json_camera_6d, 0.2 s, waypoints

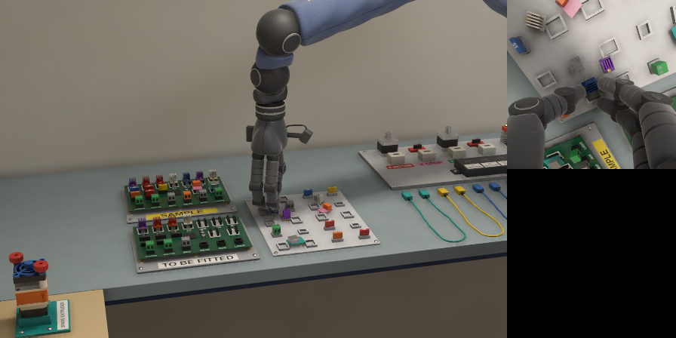R 36 60 1758, 1 93 36, -29 35 -89, 15, tips 0 -19 177, 15 18 178, -15 18 178. Base. Camera 774, -1 -92 -39
{"arm": {"position": [0.036, 0.060, 1.758], "rotation": [0.956, 0.094, -0.279, -0.294, 0.345, -0.891], "gripper": 0.015, "thumb": [0.000, -0.019, 0.177], "index": [0.015, 0.018, 0.178], "middle": [-0.015, 0.018, 0.178]}, "base": [0.000, 0.000, 0.000]}

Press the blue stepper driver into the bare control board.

{"arm": {"position": [0.036, 0.065, 1.760], "rotation": [0.956, 0.095, -0.278, -0.294, 0.345, -0.892], "gripper": 0.015, "thumb": [0.000, -0.019, 0.176], "index": [0.015, 0.018, 0.178], "middle": [-0.015, 0.019, 0.179]}, "base": [0.000, 0.000, 0.000]}
